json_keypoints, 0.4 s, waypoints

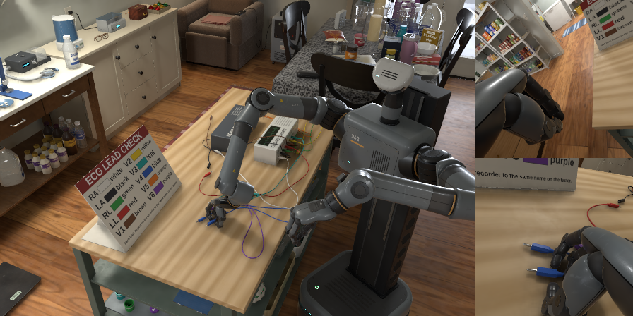R 598 -300 -1, 32 3 -95, -19 -98 -10, 11, tips 17 27 107, 26 66 109, 6 43 75, -13 40 67. L 613 139 294, 17 -10 -98, -84 51 -20, 0, tips 16 -42 122, 24 -52 125, 6 -51 124, -13 -51 121. Base. Camera 1248 705 1129, -50 -65 -57, -79 61 0
{"right": {"points": [559.7, -303.2, 112.9, 600.9, -284.4, 0.7, 595.0, -314.7, -2.2], "thumb": [16.8, 26.9, 107.5], "index": [25.7, 65.5, 109.0], "middle": [5.6, 43.5, 75.0], "ring": [-13.1, 40.4, 66.5]}, "left": {"points": [592.8, 151.8, 411.7, 604.6, 144.4, 292.1, 621.4, 134.2, 296.1], "thumb": [15.8, -41.5, 122.5], "index": [23.9, -52.0, 124.7], "middle": [5.6, -51.2, 124.4], "ring": [-13.0, -51.4, 120.9]}, "base": [0.0, 0.0, 0.000]}

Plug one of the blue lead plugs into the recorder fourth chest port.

{"right": {"points": [559.5, -303.6, 112.4, 600.4, -288.1, 0.0, 595.9, -311.1, -2.4], "thumb": [16.8, 31.9, 107.5], "index": [24.7, 60.5, 109.0], "middle": [5.6, 43.6, 74.4], "ring": [-13.3, 40.6, 66.2]}, "left": {"points": [592.9, 151.6, 411.7, 604.8, 144.2, 292.1, 621.5, 133.9, 296.0], "thumb": [16.4, -42.9, 121.8], "index": [23.8, -50.1, 124.8], "middle": [5.6, -50.8, 124.7], "ring": [-12.9, -51.5, 120.8]}}
